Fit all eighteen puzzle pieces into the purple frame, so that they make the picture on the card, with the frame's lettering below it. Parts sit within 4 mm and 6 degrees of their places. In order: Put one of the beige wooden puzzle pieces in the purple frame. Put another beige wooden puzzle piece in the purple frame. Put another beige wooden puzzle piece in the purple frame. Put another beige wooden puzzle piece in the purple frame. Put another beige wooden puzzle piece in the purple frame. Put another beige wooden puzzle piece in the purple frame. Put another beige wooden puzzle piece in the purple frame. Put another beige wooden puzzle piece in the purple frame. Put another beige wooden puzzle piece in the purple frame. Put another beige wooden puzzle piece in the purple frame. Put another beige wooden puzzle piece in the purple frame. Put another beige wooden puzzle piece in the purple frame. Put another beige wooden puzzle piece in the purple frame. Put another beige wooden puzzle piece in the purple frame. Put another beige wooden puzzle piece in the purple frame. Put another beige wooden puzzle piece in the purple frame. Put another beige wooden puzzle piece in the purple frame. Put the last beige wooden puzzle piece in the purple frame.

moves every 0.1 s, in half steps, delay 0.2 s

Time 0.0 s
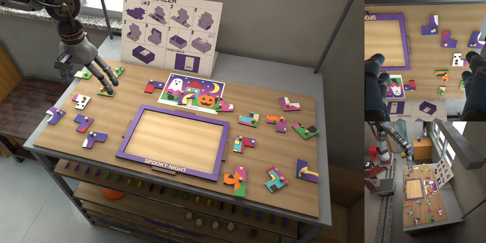C551 R430636398500600500403500526126t518426647i518574647m482574647r482426647e358535351

hold
B500498500
B500493500
B500485500
B500476500
B500468500
B500461500
B500455501
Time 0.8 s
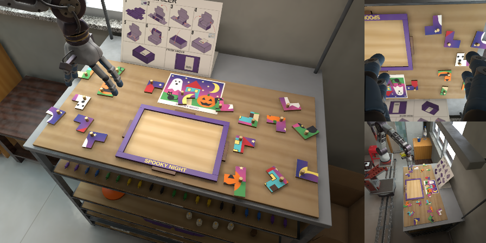C551 R436636396500600500403500526126t518426647i518574647m482574647r482426647e366535349

B499448501
B499442501
B500437500
B500433500
B499429500
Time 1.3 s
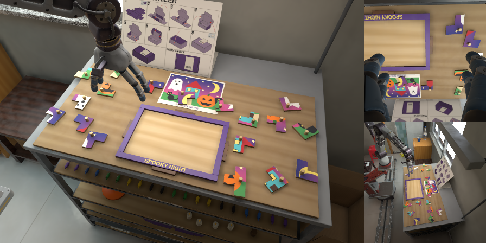C551 R460636390500600500403500526126t518426647i518574647m482574647r482426647e391535342

B499425501
B500423501
B500422501
B499422501
B499422501
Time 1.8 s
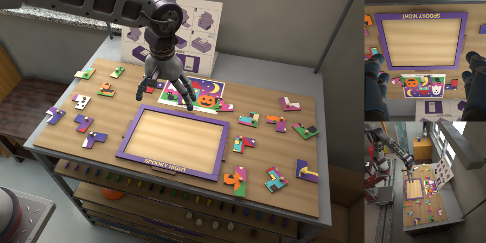C551 R495636380500600500403500525126t518426647i518574647m482574647r482426647e426535332

B499423500
B499425500
B499427500
B500431501
B500436501
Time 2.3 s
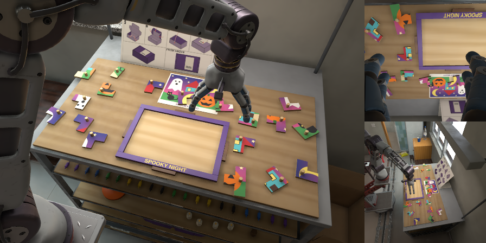C551 R531636370500600500403500525126t518426647i518574647m482574647r482426647e463535322

B499441501
B499446500
B500452500
B500460500
B499467501
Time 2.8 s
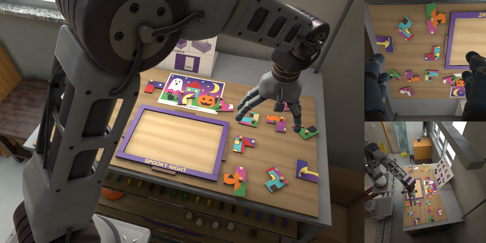C551 R560636362500600500403500525126t518426647i518574647m482574647r482426647e491535314

B499475500
B500482500
B500490500
hold
hold
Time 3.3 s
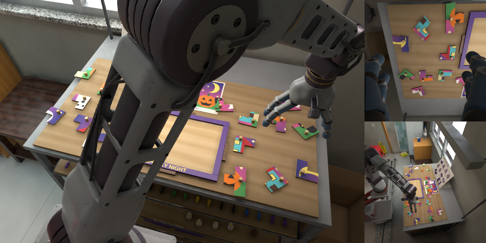C551 R574636358500600500403500525126t518426647i518574647m482574647r482426647e502535311

hold
hold
hold
R499502498500502500500t500502500i500499500m500499500r500501500
R496506498500506500500t500505500i500495500m500495500r500505500
R493514498500512500500t500508500i500492500m500492500r500508500
